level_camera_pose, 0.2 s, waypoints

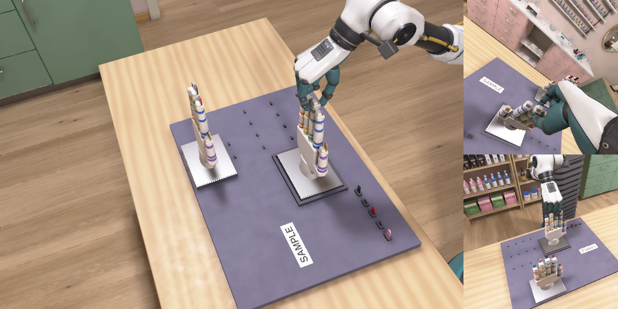R 109 679 704, -2 100 0, -95 -2 -31, 10, tips 15 30 124, 15 63 126, 6 45 63, -10 43 56, -22 41 51. Base. Camera 1783, -7 76 65, 100 9 0
R527670426498600500405498469010t500500500i500500500m500500500r500500500l500500500 B500500500

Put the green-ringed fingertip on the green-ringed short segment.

R527670426498600499405498469016t500496500i500505499m500499506r500498505l500498505
